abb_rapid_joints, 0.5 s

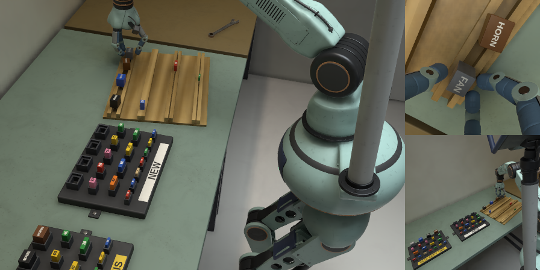R joints 22 50 60 4 62 -35, 589 -243 47, 0 0 -100, 98 19 0, 29, tips 0 -39 146, 12 7 147, -12 7 147. Torso joints 273. Base. Camera 150 1034 864, 10 -75 -65, -98 -19 7
MoveAbsJ [22.0,50.3,60.0,3.6,62.1,-34.6], vmax, fine, tool0;
g_MoveTo 28.5;
Set_thumb [0.0,-38.9,146.4];
Set_index [11.8,7.3,146.8];
Set_middle [-12.1,7.2,146.5];
Set_torso [273.0];
Set_base [0.0,0.0,0.0];

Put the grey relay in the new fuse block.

MoveAbsJ [22.0,50.3,60.0,3.6,62.0,-34.5], vmax, fine, tool0;
g_MoveTo 18.0;
Set_thumb [0.0,-34.9,146.4];
Set_index [6.8,4.3,146.8];
Set_middle [-8.1,4.2,146.5];
Set_base [-0.1,-0.1,0.0];
